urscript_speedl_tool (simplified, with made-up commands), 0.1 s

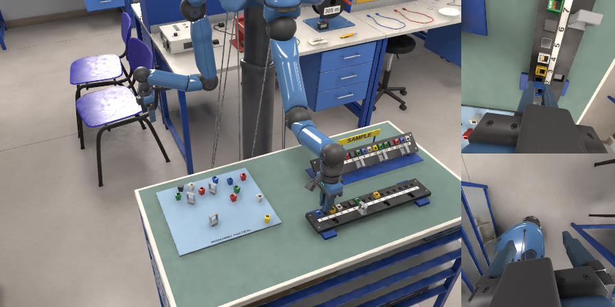R -438 1155 1778, 0 100 0, -52 0 86, 94. L 306 1072 1050, 0 100 -1, 36 -1 -93, 20. Base. Camera 1148, -2 62 78, 100 3 0

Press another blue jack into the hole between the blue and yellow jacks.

right: speedl(in_tool([0.000, 0.000, 0.000, 0.00, 0.00, 0.00]), a=5)
right: rq_move(0)
left: speedl(in_tool([0.000, 0.000, 0.000, 0.03, 0.00, -0.05]), a=5)
left: rq_move(255)
set_base([0.000, 0.000, 0.00])
